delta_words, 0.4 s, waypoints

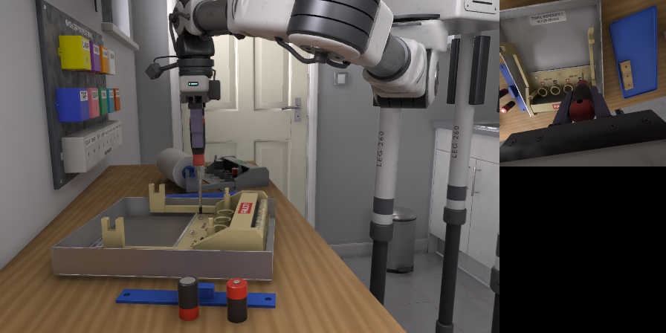R -100 97 792, 1 100 0, -3 0 100, 31. Base. Camera 278, 0 19 98, 100 1 0

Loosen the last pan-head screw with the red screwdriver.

R left 1 down 1 near 1 cw 54 close 10 B500500500
